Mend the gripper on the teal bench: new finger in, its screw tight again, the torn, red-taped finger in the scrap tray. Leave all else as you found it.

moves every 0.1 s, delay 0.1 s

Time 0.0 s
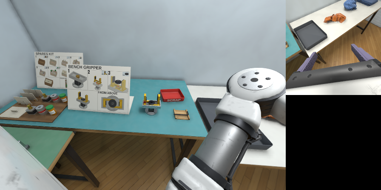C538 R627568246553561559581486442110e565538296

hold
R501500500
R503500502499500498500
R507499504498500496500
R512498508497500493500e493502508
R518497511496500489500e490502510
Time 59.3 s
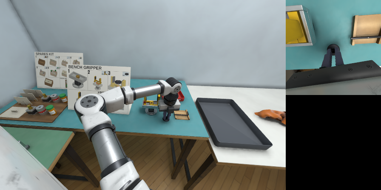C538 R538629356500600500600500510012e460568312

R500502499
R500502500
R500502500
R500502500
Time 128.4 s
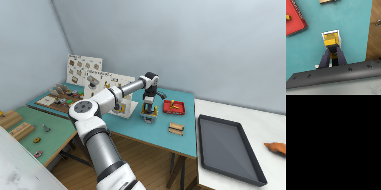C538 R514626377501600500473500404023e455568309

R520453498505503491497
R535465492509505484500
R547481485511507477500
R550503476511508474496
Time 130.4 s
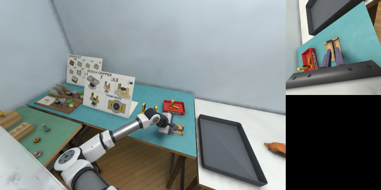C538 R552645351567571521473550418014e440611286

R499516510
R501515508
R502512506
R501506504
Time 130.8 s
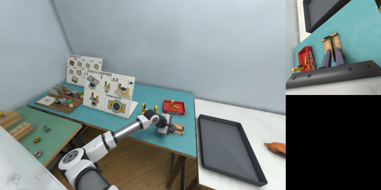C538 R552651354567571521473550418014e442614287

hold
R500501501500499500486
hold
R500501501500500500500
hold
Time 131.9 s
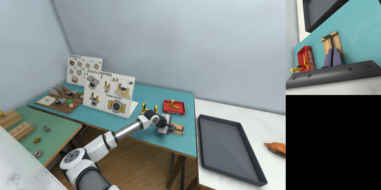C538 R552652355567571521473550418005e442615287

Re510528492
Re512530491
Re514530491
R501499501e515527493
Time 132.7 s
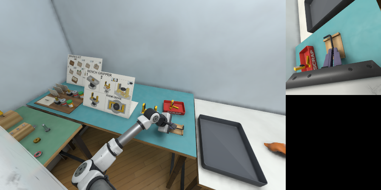C538 R551646353566572521475548416005e447629283

R470474467488484501500
R465479463483479500500
R467483472478475497500
R472485485475471494500
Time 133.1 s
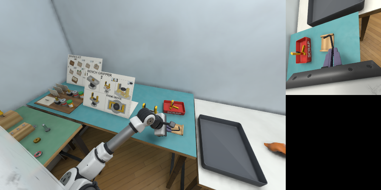C538 R538637340560576523501528404005e439625272

R477487494474468491500
R478488497474467490500
R479488498474467490500
R479487500474467489500
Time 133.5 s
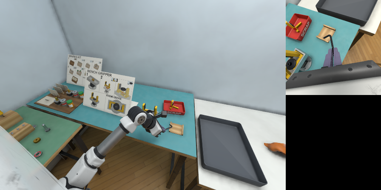C538 R529631338560577522546490412005e436625266

R482487504476467486500e500508487
R485487509480467482500e504517482
R488488515484468478500e508525477
R490488520488468475500
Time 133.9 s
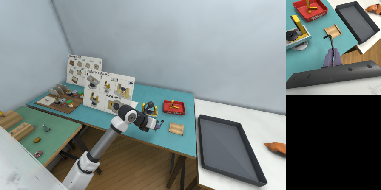C538 R522626341566569530572453448005e437630259

R491488522490467474500
R491488522491467474500
R491489521492469475500
R491491521493473478500
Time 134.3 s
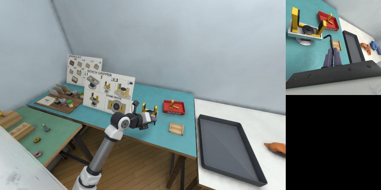C538 R518621350569549553563423489005e445643250

R492497524495480484500
R493504527496487490500
R495508525
R497508519
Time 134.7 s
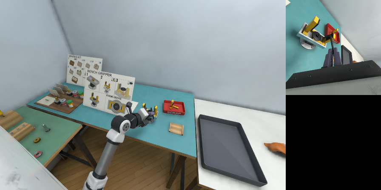C538 R515622360565541564550413505005e450648252

R499506510
hold
R500500500
hold
R500500500500499500500
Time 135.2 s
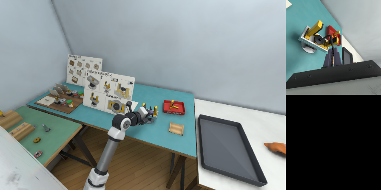C538 R515623363564541565550414505005e451647253

R499502500500498499500
R498504500500498499500
R498505500500497499500
R498505500
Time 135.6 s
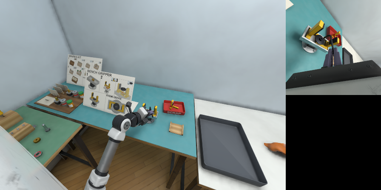C538 R514624363563541566549413507005e452649252

R499505500500498500500
R501505501
hold
R501502501
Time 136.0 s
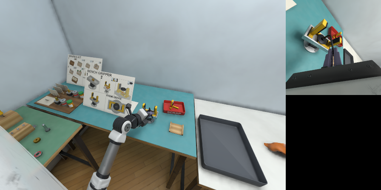C538 R514626363561540568549413508005e453650251

hold
R501501500
R500501499
R499501499
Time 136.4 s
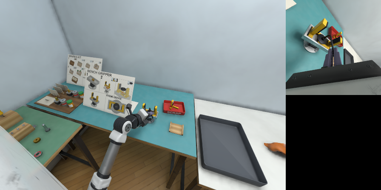C538 R515627363561540568549413508005e454651250

hold
R500500499
hold
R499501498
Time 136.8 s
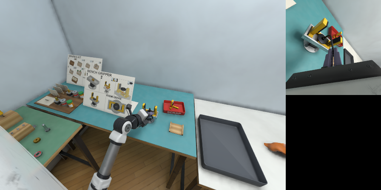C538 R515627363562540568549413508005e454651250

hold
R500501499
R500502500
R500503500
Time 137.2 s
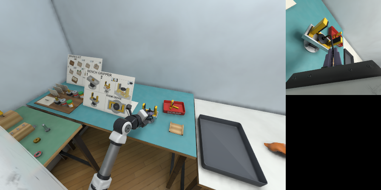C538 R514627363561540568549413507005e454651250

hold
hold
hold
R500500500500501500500
R498500500500504500500
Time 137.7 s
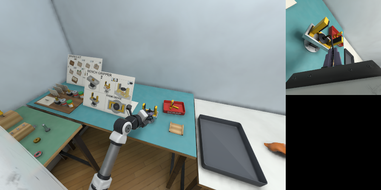C538 R514628363562540568549413508005e454651250

R496500499500507500500
R495500499500509500500
R495501500500509500500
R495501500500509500500
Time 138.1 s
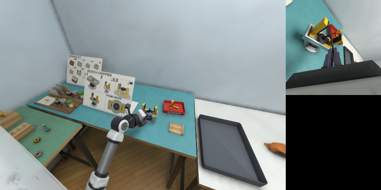C538 R513628363569540561549413502005e451648251

R495501500499508501500
R495501500499508501500
R495502500500509501500
R495502500500509501500
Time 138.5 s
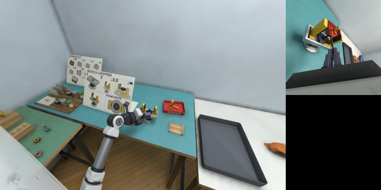C538 R511628363576539552548412496005e449645254

R495502500500509501500
R494502501500509501500
R494503501499509501500
R494503501499509501500
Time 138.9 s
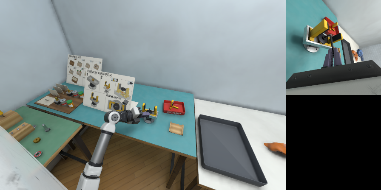C538 R510627363582539542547412490005e447642258

R495503501500506501500
hold
hold
R497503501500503502500
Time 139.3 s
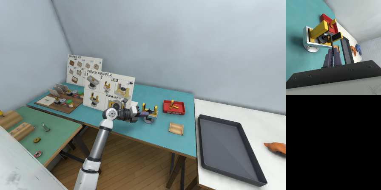C538 R509627363585539536546412486005e446641260

R495503501499506502500
hold
hold
R498503501500500501500
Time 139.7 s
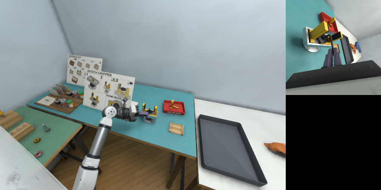C538 R508627363586539532546412484005e445639263

hold
hold
R496504501500503501500
R495504502500506501500
hold
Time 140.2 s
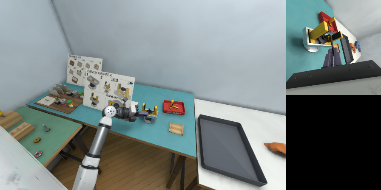C538 R508627364588539528544412482005e445639264

hold
hold
R496504501500503502500
R495504502500505502500
R495504502500505502500
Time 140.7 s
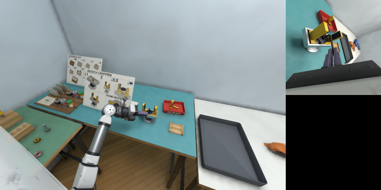C538 R507627364589539525544412480005e445637266

hold
R495504502500500501500
hold
hold
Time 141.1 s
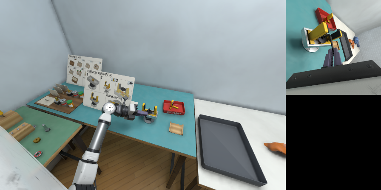C538 R507627364589539522543412480005e445636267

R497504501501496502500
R498504501501493502500
R499503500501492501500
R500503500500493501500
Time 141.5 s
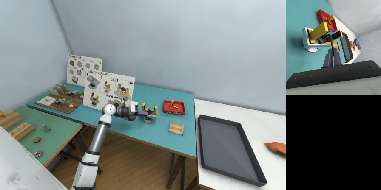C538 R508627364588539528545413482005e445638264

R500502500500494501500
R500502500500495501500
hold
hold
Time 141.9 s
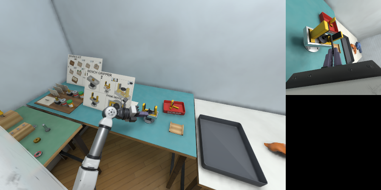C538 R508628363586539533546413484005e446640261

hold
R499501501
R499500501
R499499501
R499498500
R499497500
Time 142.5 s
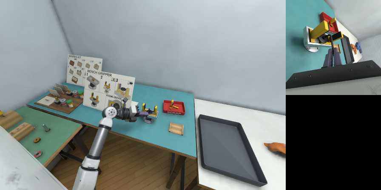C538 R508627363585540533547413485005e445639262

R499495500500499500500
R499494500
R499495500
R500497500
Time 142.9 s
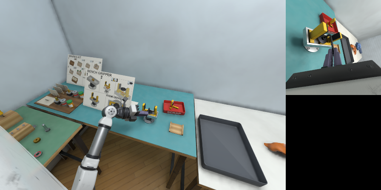C538 R508625363585540534547413485005e445638262

R500498500
hold
R500500500
hold
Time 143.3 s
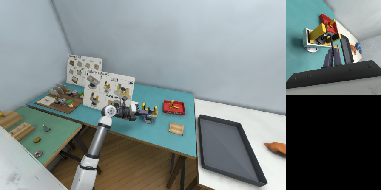C538 R508625363585540534547413485005e444638262

R499498496
R496494487
R497493478502503503500
R503496473505510508500
R513503473509518514500
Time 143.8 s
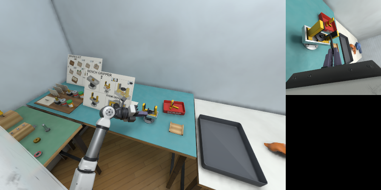C538 R507623357585542532549415482005e443638258

R521510476512524520500
R527515480516528524500
R529517485520531524500
R530516490524531522500
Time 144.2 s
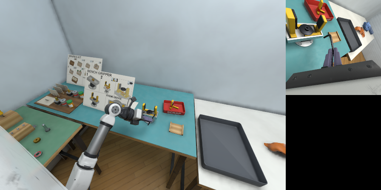C538 R516627348577562514559438449005e440630266

R531515495527531518500
R531515499528530516500
R531514501529530514500
R532514504530530513500
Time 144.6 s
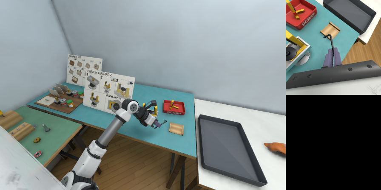C538 R529634346564577509539479410005e442626277

R534513508531530509500
R535512512531530505500e515508515
R534511515530529501500
R531512515527526499500
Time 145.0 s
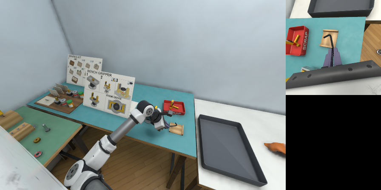C538 R543639350560578517497524403005e447628283

R525514513522521498500
R517517508515514498500
R508519504507506499500
R502515501
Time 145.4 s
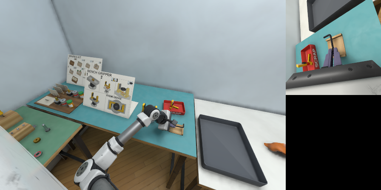C538 R552646355567571521474549417005e451632283

R499508500500500500500
hold
hold
hold
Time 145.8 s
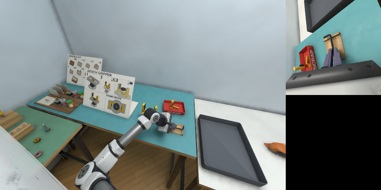C538 R552649355567571521474549417005e451633282

R500502500501499501500
R500505500
R500506499502499502500
R500506500
R500504500501499501500
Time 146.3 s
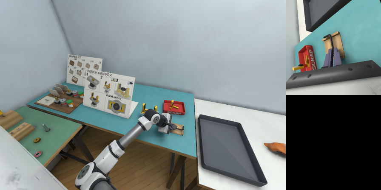C538 R552651355565572523474550418005e451634282

R500502500500499500510
R500500500500500500500
hold
hold
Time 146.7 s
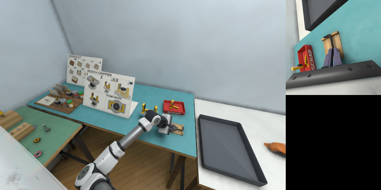C538 R552651355565572524474551418012e451634282

R500498499
R498488494
R496478490499499499500
R495473489496493498500
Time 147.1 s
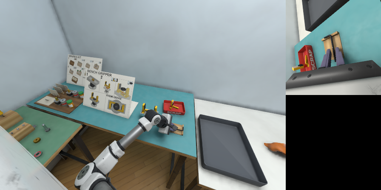C538 R552648353565572524474550418015e449632281

R496473490492485497507e497499497
R496472492488476494500
R496471493485471492529
R496468494484467489500
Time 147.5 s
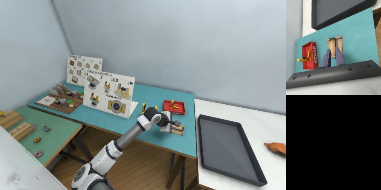C538 R550637349563572531499540408029e449633280

R496467495484466487519
R496468495486466485500
R496470495488469485500
R497474496491474487500
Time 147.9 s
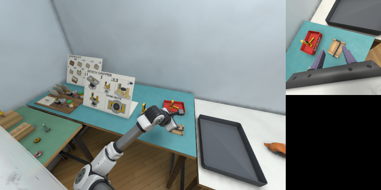C538 R548624347558568544547517413055e451635281

R498479497494479489500
R498486498496485492500
R499491499498490495500
R499495500499495497500
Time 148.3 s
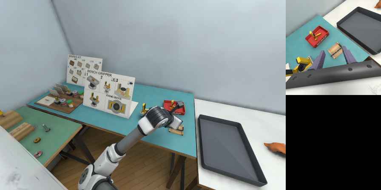C538 R547617345554565554570502428055e453636282

R500498500
hold
hold
hold
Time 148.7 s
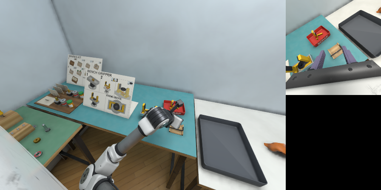C538 R547616345554564555572500430055e454636282

hold
hold
hold
hold
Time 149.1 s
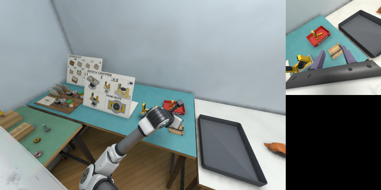C538 R547616345554564555572500430055e454636282

hold
hold
hold
hold
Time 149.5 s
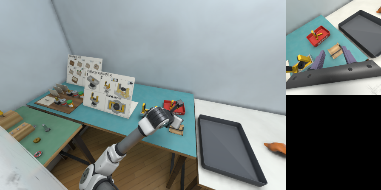C538 R547616345554564555572500430055e454636282

done
